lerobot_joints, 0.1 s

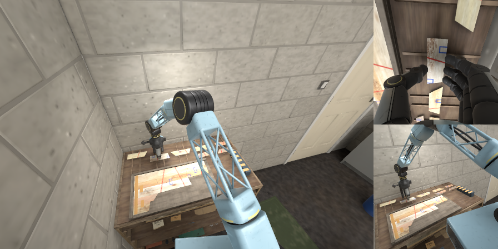R joints -20 52 13 84 -14 46 27, 738 373 66, 0 0 -100, 98 20 0, 37, tips 0 -31 176, 30 30 178, 0 29 178, -30 30 178. Torso joints 572. Base. Camera 26 199 886, 79 -4 -61, -5 -100 0
{"j1.pos": -20.3, "j2.pos": 52.3, "j3.pos": 13.1, "j4.pos": 83.6, "j5.pos": -14.2, "j6.pos": 45.7, "j7.pos": 27.0, "grip.pos": 24, "thumb_x.pos": 0.0, "thumb_y.pos": -31.4, "thumb_z.pos": 176.0, "index_x.pos": 30.3, "index_y.pos": 29.6, "index_z.pos": 178.3, "middle_x.pos": 0.0, "middle_y.pos": 29.2, "middle_z.pos": 177.8, "ring_x.pos": -30.3, "ring_y.pos": 29.6, "ring_z.pos": 177.8, "t1.pos": 571.6, "forward.pos": 0.0, "left.pos": 0.0, "turn_left.pos": 0.0}

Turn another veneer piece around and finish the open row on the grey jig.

{"j1.pos": -20.4, "j2.pos": 52.6, "j3.pos": 13.0, "j4.pos": 83.6, "j5.pos": -14.2, "j6.pos": 45.3, "j7.pos": 27.0, "grip.pos": 25, "thumb_x.pos": 0.0, "thumb_y.pos": -31.6, "thumb_z.pos": 175.9, "index_x.pos": 30.3, "index_y.pos": 29.7, "index_z.pos": 178.2, "middle_x.pos": 0.0, "middle_y.pos": 29.2, "middle_z.pos": 177.7, "ring_x.pos": -30.3, "ring_y.pos": 29.7, "ring_z.pos": 177.8, "t1.pos": 571.5, "forward.pos": 0.1, "left.pos": 0.0, "turn_left.pos": 0.0}
